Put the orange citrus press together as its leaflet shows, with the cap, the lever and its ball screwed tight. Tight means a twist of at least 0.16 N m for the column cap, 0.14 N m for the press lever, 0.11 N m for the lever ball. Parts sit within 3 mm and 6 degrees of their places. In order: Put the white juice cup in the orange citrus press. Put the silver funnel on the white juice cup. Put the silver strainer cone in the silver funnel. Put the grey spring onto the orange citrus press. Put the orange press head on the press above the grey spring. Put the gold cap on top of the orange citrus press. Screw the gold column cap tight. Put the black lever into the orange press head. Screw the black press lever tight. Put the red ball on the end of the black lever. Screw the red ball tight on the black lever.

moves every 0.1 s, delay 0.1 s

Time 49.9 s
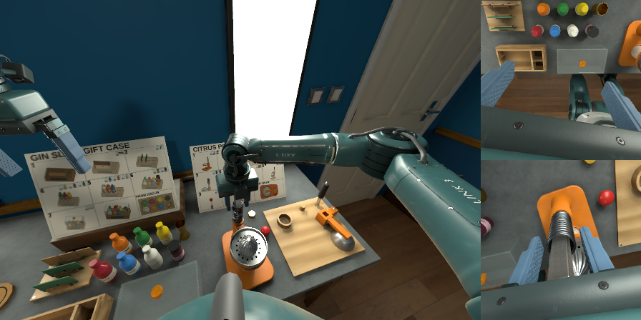C537 R502605329500600500597500525047e575542313 L420546305500600500600500505110e374520252

R500474499
R500463499
R501458500
R501459500
R503466500
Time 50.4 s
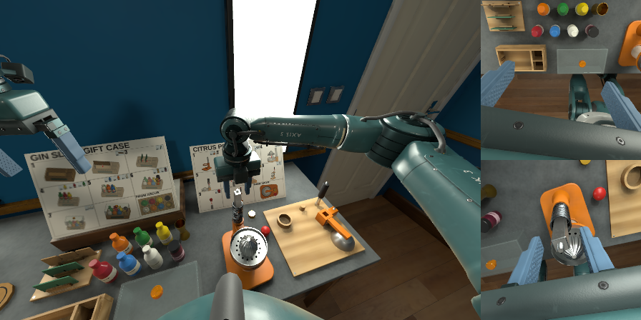C537 R502586329500600500597500525047e576533312 L420546305500600500600500505110e374520252

R511475501
R519484502
R530496503
R537506503500499500500
R543515504
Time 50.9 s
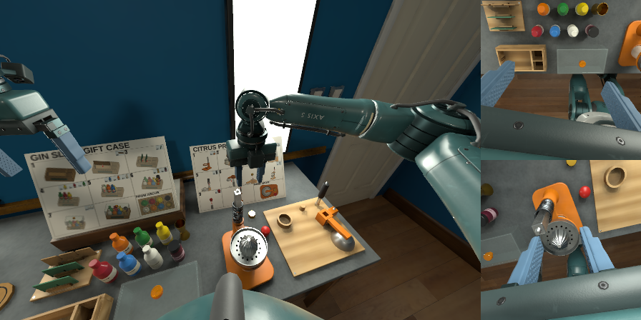C537 R515580330500600500597500526047e587530309 L420546305500600500600500505110e374520252

R546522504
R547526505
R546527505
R545527504
R545528504
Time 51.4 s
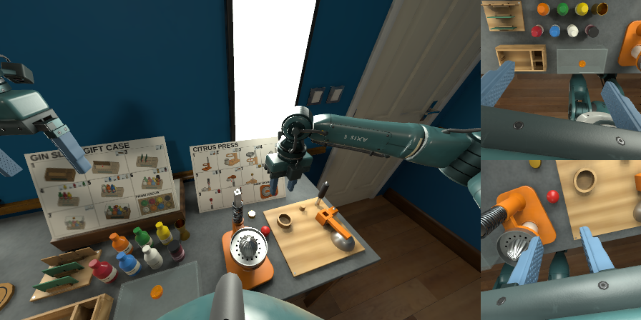C537 R543595333500600500597500526047e608538298 L420546305500600500600500505110e374520252

R545528504500499499500e528508477
R545528504
R545527505
R546528505500500500500
R546528504
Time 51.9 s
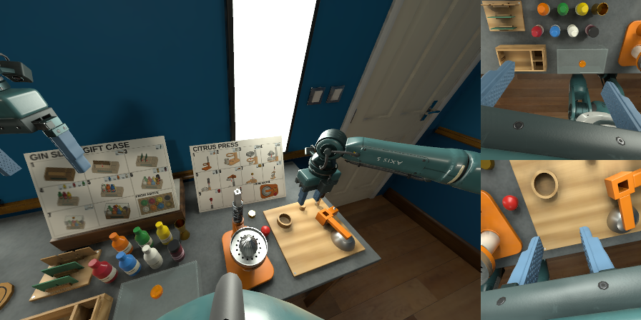C537 R568610335500600500596500527047e621543285 L420545305500600500600500505110e374520253

R545529504
R544529504
R543530505500499500500
R540532504
R535532503
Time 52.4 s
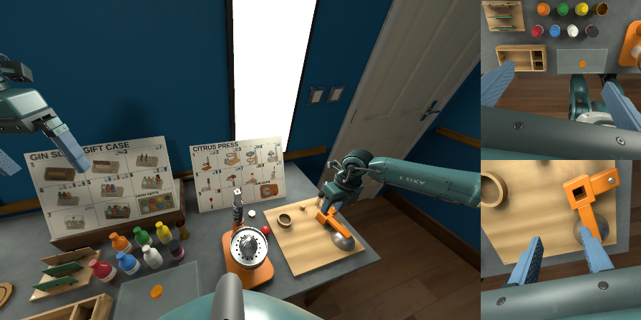C537 R589625337500600500596500528047e627547276 L420545305500600500600500505110e374520253

R525529503
R515524502
R507514500
R502504500
hold
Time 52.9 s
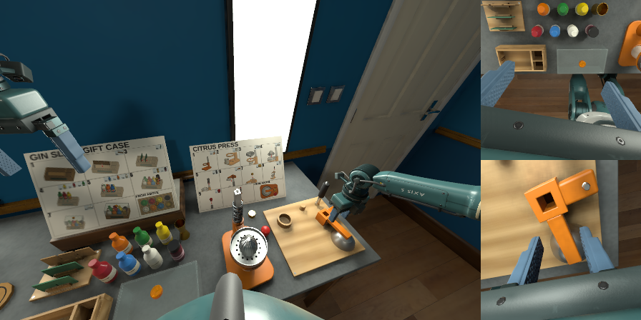C537 R597635337500600500596500528047e627550275 L420545305500600500600500505110e374520253

hold
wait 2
R499509501
R498518501e495502508
R498522501e494506508
R499521502e495508505
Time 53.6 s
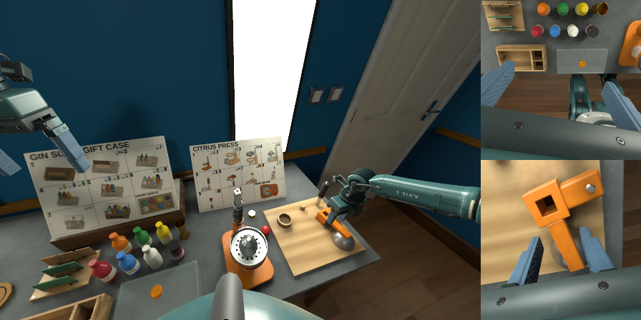C537 R596643338500600500596500528047e626552277 L420545305500600500600500505110e375520252

R500520500
R500515499
R500508500
hold
hold
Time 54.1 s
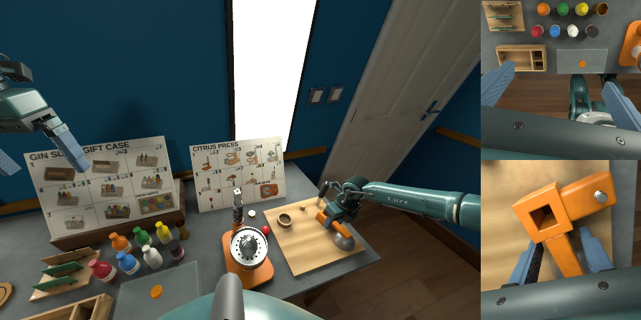C537 R596648338500600500596500528047e624555279 L420545305500600500600500505110e375520253

R500500500500500500460
R500500500500500500460
R500500500500500500460
R500500500500500500464
hold
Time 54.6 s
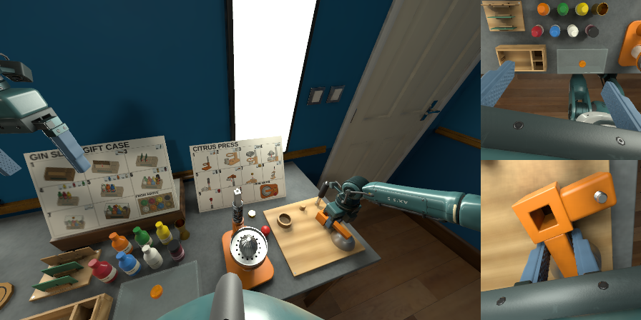C537 R596648338500600500596500528026e624555279 L420545305500600500600500505110e375520253

hold
hold
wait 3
R499489499
R495477499
R485466499501499500500
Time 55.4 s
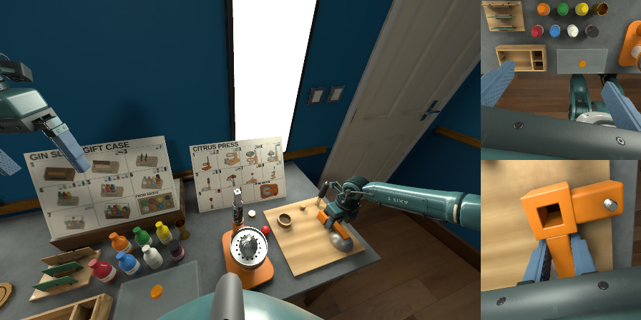C537 R595644337500600499596500528024e625553278 L420545305500600500600500505110e374520252

R476461497
R470460495
R466461495500499500500
R463462494
R461463494500499500500
